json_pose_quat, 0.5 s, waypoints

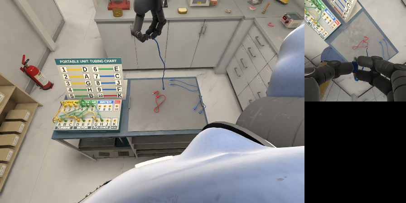R 601 -248 536, 1 1 -100, 35 -94 -1, 4, tips 0 -15 158, 15 12 160, -15 12 160. Base. Head -25 58. Camera 119 -37 900, 47 -22 -85, -43 -90 0
{"arm": {"position": [0.601, -0.248, 0.536], "rotation": [0.006, -0.984, -0.180, -0.004], "gripper": 0.004, "thumb": [0.000, -0.015, 0.158], "index": [0.015, 0.012, 0.160], "middle": [-0.015, 0.012, 0.160]}, "base": [0.000, 0.000, 0.000], "head": [-0.441, 1.017]}

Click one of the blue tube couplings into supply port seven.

{"arm": {"position": [0.537, -0.398, 0.483], "rotation": [0.003, -0.963, -0.268, 0.001], "gripper": 0.000, "thumb": [0.000, -0.006, 0.153], "index": [0.015, 0.005, 0.156], "middle": [-0.015, 0.005, 0.156]}, "head": [-0.439, 1.017]}
